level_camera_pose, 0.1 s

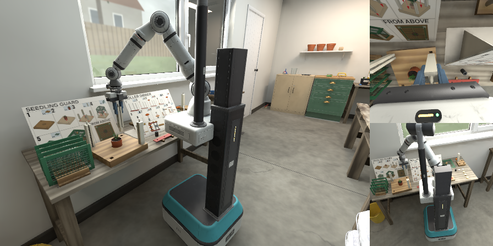R -401 296 993, 0 100 0, 59 0 81, 26. Base. Camera 1209, 0 35 94, 100 0 0
R400574498500600500559500581026 B500500500

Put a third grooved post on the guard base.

R399579498499600500558501581018
